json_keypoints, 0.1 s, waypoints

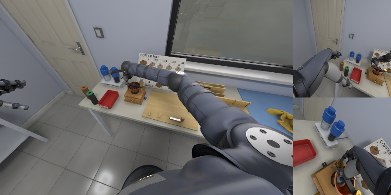R 745 -137 158, 0 0 -100, 99 -15 0, 16, tips 15 26 124, 16 69 125, 6 45 69, -10 41 63, -21 39 57. L 541 296 401, 28 -70 -65, -95 -12 -28, 96, tips 15 12 123, 21 -106 124, 4 -106 125, -13 -107 122, -28 -104 102. Base. Head -24 49. Camera 121 -31 672, 60 -27 -75, -41 -91 0
{"right": {"points": [744.8, -136.6, 278.2, 727.2, -134.2, 158.2, 762.6, -139.5, 158.2], "thumb": [14.9, 26.1, 124.3], "index": [15.9, 69.0, 125.4], "middle": [6.1, 44.9, 69.1], "ring": [-10.1, 40.7, 62.8], "little": [-21.3, 39.4, 56.5]}, "left": {"points": [507.4, 380.5, 479.5, 486.3, 289.1, 384.8, 596.6, 303.3, 417.6], "thumb": [15.0, 12.0, 123.1], "index": [21.1, -105.6, 124.2], "middle": [4.0, -106.2, 125.3], "ring": [-12.6, -106.9, 121.5], "little": [-28.1, -104.4, 102.2]}, "base": [0.0, 0.0, 0.000], "head": [-0.418, 0.853]}

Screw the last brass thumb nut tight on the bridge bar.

{"right": {"points": [745.4, -137.4, 278.7, 730.8, -135.5, 158.7, 760.1, -140.0, 158.7], "thumb": [-1.1, 32.1, 124.3], "index": [29.9, 63.0, 125.4], "middle": [6.1, 44.8, 68.3], "ring": [-10.2, 40.7, 62.2], "little": [-21.6, 39.5, 55.6]}, "left": {"points": [507.7, 380.1, 479.7, 486.6, 288.8, 384.9, 597.0, 303.0, 417.7]}, "base": [0.3, 0.0, -0.001], "head": [-0.404, 0.853]}
